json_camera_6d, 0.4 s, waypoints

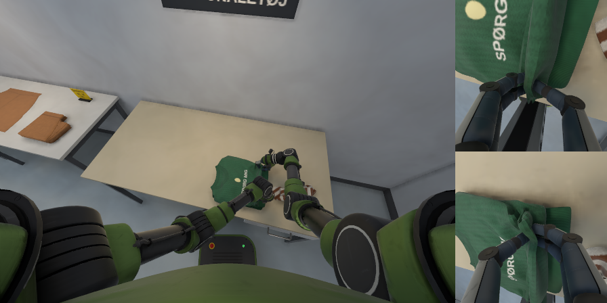R 215 105 1043, -26 43 87, 94 31 13, 1, tips 0 -9 142, 12 9 144, -12 10 145. L 166 277 934, -26 43 87, 94 31 13, 2, tips 0 10 142, 12 -10 145, -12 -10 145. Base. Head 0 57. Camera 1831, 0 -54 -84
{"right": {"position": [0.215, 0.105, 1.043], "rotation": [0.210, -0.851, 0.482, 0.943, 0.306, 0.130], "gripper": 0.001, "thumb": [0.000, -0.009, 0.142], "index": [0.012, 0.009, 0.144], "middle": [-0.012, 0.010, 0.145]}, "left": {"position": [0.166, 0.277, 0.934], "rotation": [0.214, -0.849, 0.484, 0.941, 0.312, 0.129], "gripper": 0.002, "thumb": [0.000, 0.010, 0.142], "index": [0.012, -0.010, 0.145], "middle": [-0.012, -0.010, 0.145]}, "base": [0.000, 0.000, 0.000], "head": [0.001, 1.002]}

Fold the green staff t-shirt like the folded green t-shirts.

{"right": {"position": [0.153, 0.071, 1.017], "rotation": [0.208, -0.891, 0.405, 0.947, 0.287, 0.145], "gripper": 0.000, "thumb": [0.000, 0.014, 0.129], "index": [0.012, -0.009, 0.136], "middle": [-0.012, -0.009, 0.136]}, "left": {"position": [0.105, 0.244, 0.908], "rotation": [0.213, -0.889, 0.406, 0.948, 0.289, 0.135], "gripper": 0.000, "thumb": [0.000, -0.013, 0.129], "index": [0.012, 0.009, 0.136], "middle": [-0.012, 0.009, 0.136]}, "base": [0.000, 0.000, 0.000], "head": [-0.001, 1.003]}
